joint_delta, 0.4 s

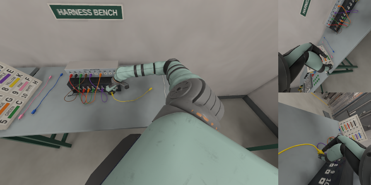R joints 38 63 -53 97 96 -49 -26, 468 -241 78, 14 -6 -99, 39 92 0, 2, tips 13 29 104, 13 48 106, 6 38 53. L joints 66 88 -51 106 112 -68 7, 500 325 353, 17 18 -97, -72 70 0, 15, tips 13 -20 104, 13 -59 105, 5 -36 62. Torso joints 359. Base. Head -49 51. Camera 57 -57 633, 39 -47 -79, -75 -66 2

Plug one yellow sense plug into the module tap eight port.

R539425490456250489861498t502513495i502486495m500500500 L500501500501500500500501t500501501i500500500m500499500 B500500500
